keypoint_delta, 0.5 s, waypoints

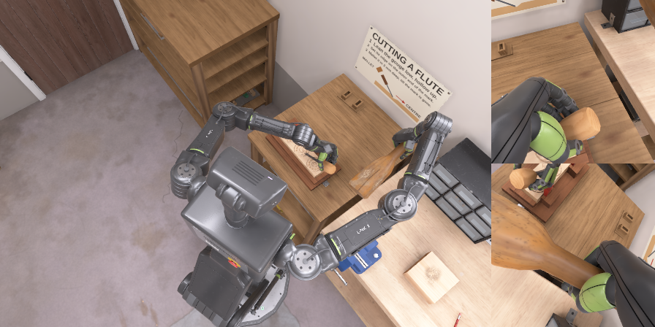R 546 1179 567, 24 91 -34, -56 41 72, 0, tips 14 49 119, 21 45 124, 4 42 123, -12 47 122, -27 47 108. L 299 1293 581, 16 87 -47, -77 -18 -61, 32, tips 5 -20 123, 20 -65 125, 5 -67 125, -12 -67 122, -27 -62 108. Base. Camera 2278, -2 91 42, 100 2 0

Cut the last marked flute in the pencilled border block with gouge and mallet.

R452555563478511515487507522t514533478i496468478m502491494l500500500 L500501500513504510488498490t510461487i500519493m500510496r500505498l500500500 B500500500
